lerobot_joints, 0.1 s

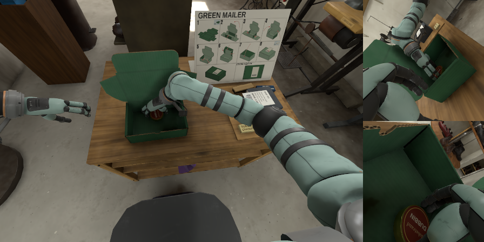R joints 66 28 -53 87 87 -70 -17, 530 35 25, 17 0 -99, -3 100 0, 69, tips 12 -2 105, 18 80 105, 3 80 106. L joints 23 66 2 116 125 -82 -29, 464 267 152, 21 -17 -96, -17 96 -20, 51, tips 12 -7 104, 18 -71 105, 4 -71 105. Torso joints 144. Base. Head -8 46. Camera 204 -10 534, 48 -10 -87, -13 -99 4
{"right_j1.pos": 65.7, "right_j2.pos": 28.4, "right_j3.pos": -52.8, "right_j4.pos": 87.3, "right_j5.pos": 87.5, "right_j6.pos": -69.8, "right_j7.pos": -16.9, "right_grip.pos": 86, "right_thumb_x.pos": 12.2, "right_thumb_y.pos": -1.6, "right_thumb_z.pos": 104.9, "right_index_x.pos": 18.3, "right_index_y.pos": 79.6, "right_index_z.pos": 105.4, "right_middle_x.pos": 3.1, "right_middle_y.pos": 80.5, "right_middle_z.pos": 105.8, "left_j1.pos": 22.8, "left_j2.pos": 65.6, "left_j3.pos": 2.2, "left_j4.pos": 116.0, "left_j5.pos": 125.0, "left_j6.pos": -81.9, "left_j7.pos": -28.9, "left_grip.pos": 63, "left_thumb_x.pos": 12.4, "left_thumb_y.pos": -7.4, "left_thumb_z.pos": 104.4, "left_index_x.pos": 17.9, "left_index_y.pos": -70.9, "left_index_z.pos": 105.0, "left_middle_x.pos": 3.6, "left_middle_y.pos": -71.0, "left_middle_z.pos": 105.2, "t1.pos": 144.4, "forward.pos": 0.0, "left.pos": 0.0, "turn_left.pos": 0.0, "pan.pos": -7.9, "tilt.pos": 46.0}

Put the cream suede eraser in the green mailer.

{"right_j1.pos": 68.0, "right_j2.pos": 29.8, "right_j3.pos": -52.3, "right_j4.pos": 89.6, "right_j5.pos": 89.7, "right_j6.pos": -72.1, "right_j7.pos": -13.8, "right_grip.pos": 86, "right_thumb_x.pos": 12.3, "right_thumb_y.pos": -1.6, "right_thumb_z.pos": 104.9, "right_index_x.pos": 18.2, "right_index_y.pos": 79.8, "right_index_z.pos": 105.4, "right_middle_x.pos": 3.1, "right_middle_y.pos": 80.7, "right_middle_z.pos": 105.8, "left_j1.pos": 22.8, "left_j2.pos": 65.6, "left_j3.pos": 2.2, "left_j4.pos": 116.0, "left_j5.pos": 125.0, "left_j6.pos": -81.9, "left_j7.pos": -28.9, "left_grip.pos": 64, "left_thumb_x.pos": 12.5, "left_thumb_y.pos": -7.3, "left_thumb_z.pos": 104.4, "left_index_x.pos": 17.9, "left_index_y.pos": -71.1, "left_index_z.pos": 105.0, "left_middle_x.pos": 3.6, "left_middle_y.pos": -71.3, "left_middle_z.pos": 105.3, "t1.pos": 144.6, "forward.pos": 0.1, "left.pos": 0.0, "turn_left.pos": 0.0, "pan.pos": -7.8, "tilt.pos": 45.9}
